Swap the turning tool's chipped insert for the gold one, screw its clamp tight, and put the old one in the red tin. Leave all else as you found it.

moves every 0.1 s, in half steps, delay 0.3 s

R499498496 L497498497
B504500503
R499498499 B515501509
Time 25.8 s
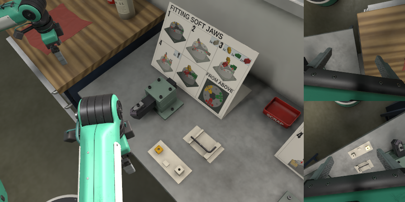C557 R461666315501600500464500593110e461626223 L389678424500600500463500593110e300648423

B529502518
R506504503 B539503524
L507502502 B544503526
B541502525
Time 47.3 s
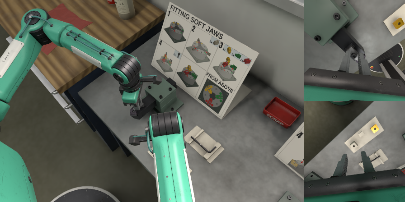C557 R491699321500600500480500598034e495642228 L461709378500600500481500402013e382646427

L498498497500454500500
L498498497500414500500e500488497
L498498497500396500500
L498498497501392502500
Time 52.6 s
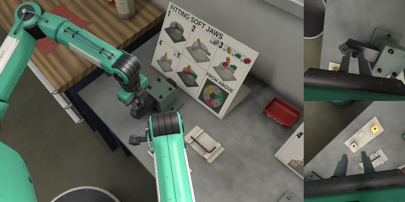C557 R491699320500600500480500598034e495642228 L461709378500600500574500567021e382638424

L499498498500608500500e504514502
L498500497499608498500
L499498498499608498500e504516502
L497498500500608500500
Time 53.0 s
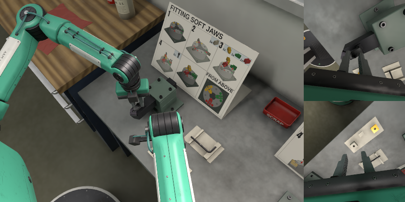C557 R491699321500600500480500598034e495642228 L461709378500600500600500494021e382641425

L499498498499608498500e501510502
L499498498499608498500
L499498498500608497500
L499498498500600500500e504514502
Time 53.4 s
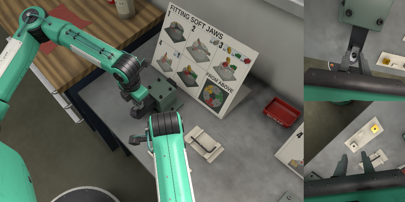C557 R491699321500600500480500598034e495642228 L461709378499600500564500423021e382644426

L497498500500562500500
hold
hold
L499498498500500500479
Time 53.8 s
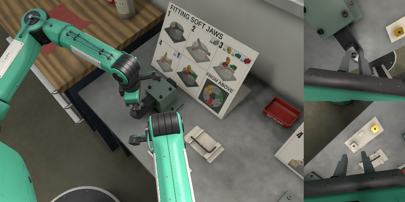C557 R491699321500600500480500598034e495642228 L461709378500600500491500400021e382646427

hold
hold
hold
L499498498500492500500
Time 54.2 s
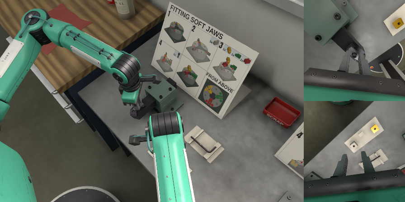C557 R491699321500600500480500598034e495642228 L461709378500600500481500402015e382647427

L499498498500456500500
L499498498500416500500e502488496
L499498498500396500500
L499498498501392502500
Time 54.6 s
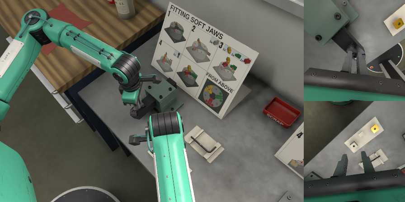C557 R491699321500600500480500598034e495642228 L461709378500600500483500401012e382647427

L499498498501392502500e506492495
L499498498501392502500
L499498498503392500500e504484495
L499498498503392500500
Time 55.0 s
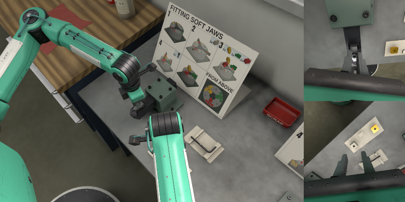C557 R491699321500600500480500598034e495642228 L461709378500600500551500414012e382645426

L499498498501394502500e505486494
L499498498500394500500
L499498498500392500500e505488494
L499498498500392500500
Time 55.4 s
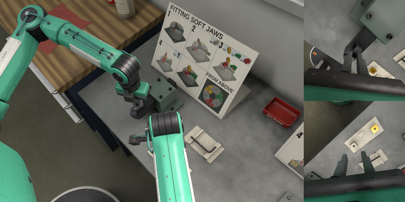C557 R491699321500600500480500598034e495642228 L461709378500600500595500468012e382642425

L499498498501392502500e502482493
L499498498501392502500
L499498498501392502500
L499498498500392500500e504484492
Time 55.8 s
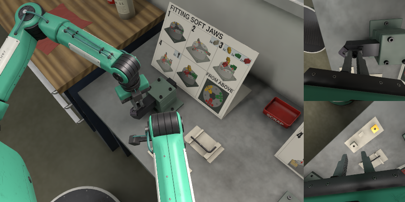C557 R491699321500600500480500598034e495642228 L461709378500600500583500555012e382639425

L499498498502392499500
L499498498502394499500e506482491
L499498498500394500500
L499498498500392500500e506482491
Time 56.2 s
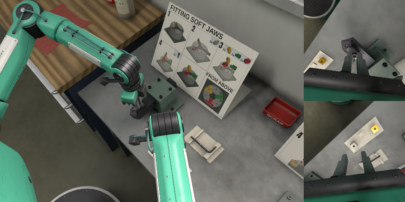C557 R491699321500600500480500598034e495642228 L461709378500600500518500598012e382635423

L499498498500392500500
L499498498500392500500e506480488
L499498498501392502500
L499498498501392502500e506478485
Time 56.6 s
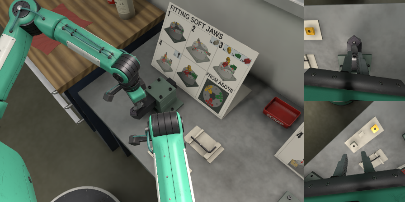C557 R491699321500600500480500598034e495642228 L461709378500600500441500581012e382630422

L499498498500392500500
L499498498500392500500e506476485
L499498498500392500500
L499498498503400500510
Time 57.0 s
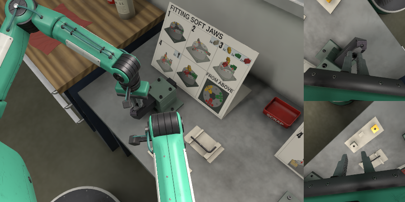C557 R491699321500600500480500598034e495642228 L461709378500600500401500513012e382625419

L499498498501438502509
L499498498500478500500
hold
hold
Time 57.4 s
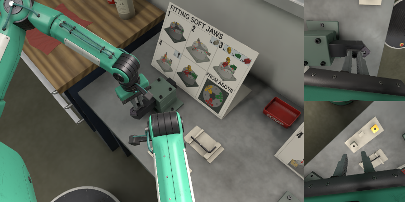C557 R491699321500600500480500598034e495642228 L461709378500600500421500439012e383620416

hold
hold
L497498500500544500500e504510502
L497498500500586500500
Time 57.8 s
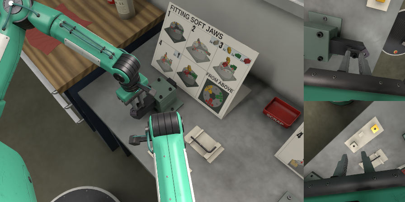C557 R491699321500600500480500598034e495642228 L461709378500600500427500432021e383620416

L499500498500602500500e502528513
L499500498499602498500
L499498498499602498500e502526513
L499498498500602500500
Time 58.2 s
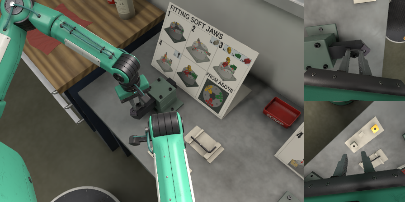C557 R491699320500600500480500598034e495642228 L461709378500600500409500458021e383622417

L499498498500604500500e503520508
L499498498500604500500
L499498498500602500500
L497498500500602500500e503522508
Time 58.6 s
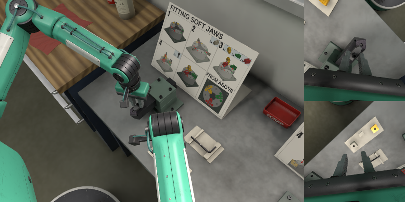C557 R491699321500600500480500598034e495642228 L461709378500600500405500532021e382627420

L497498500499602498500
L498498497499604498500e502520506
L499500498500604500500
L499500498500602500500e505518504
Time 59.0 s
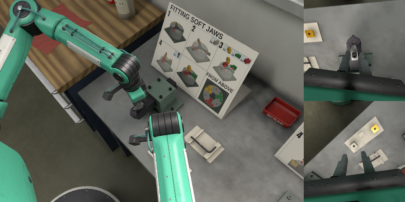C557 R491699321500600500480500598034e495642228 L461709378500600500464500593021e382631422

L499498498500602500500
L499498498500604500500e505516504
L499498498500604500500
L499498498499602498500e501514504
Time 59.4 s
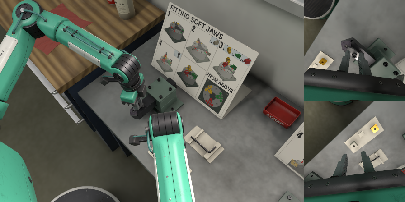C557 R491699321500600500480500598034e495642228 L461709378500600500539500592021e382635424

L499498498499602498500
L499498498500602500500
L499498498502602499500e504514502
L499500498499604498500
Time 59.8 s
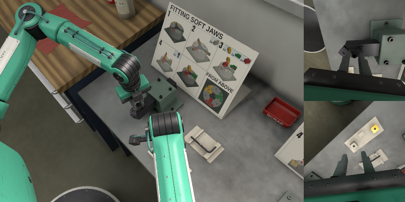C557 R491699321500600500480500598034e495642228 L461709378500600499592500539021e382639425

L498498497499604498500e504514502
L497498500500602500500
L497498500500602500500e501510502
L499498498499602498500
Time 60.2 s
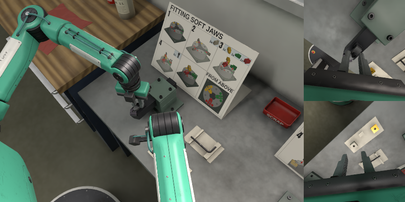C557 R491699321500600500480500598034e495642228 L461709378500600500596500472021e382642426

R499498498 L499498498499604498500
L499498498500596500500e506512501
L499498498500560500500
L499498498
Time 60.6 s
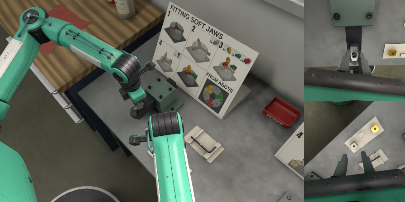C557 R491699320500600500480500598034e495642228 L461709378500600500550500413021e382644426

hold
L499498498500500500479
hold
hold
